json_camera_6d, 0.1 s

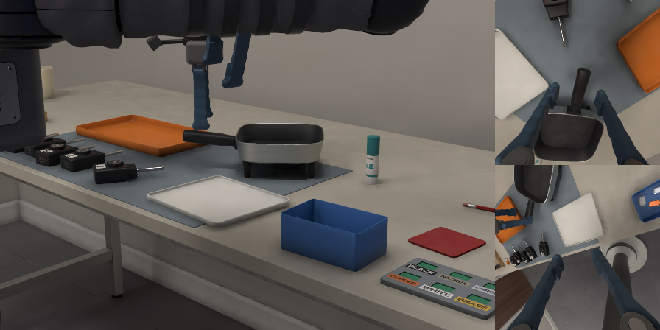R -38 -156 1170, -15 78 61, 46 60 -65, 55. L -92 -101 1525, 1 94 35, 3 -35 94, 68. Camera 449, -1 -96 -28
{"right": {"position": [-0.038, -0.156, 1.170], "rotation": [0.872, -0.183, 0.455, 0.465, 0.602, -0.650], "gripper": 0.055}, "left": {"position": [-0.092, -0.101, 1.525], "rotation": [-1.000, 0.000, 0.031, 0.030, -0.348, 0.937], "gripper": 0.068}}

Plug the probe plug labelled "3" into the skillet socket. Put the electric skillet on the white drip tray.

{"right": {"position": [-0.048, -0.148, 1.227], "rotation": [0.964, -0.080, 0.252, 0.210, 0.811, -0.547], "gripper": 0.055}, "left": {"position": [-0.130, -0.111, 1.509], "rotation": [-0.999, 0.001, -0.032, -0.030, -0.331, 0.943], "gripper": 0.068}}
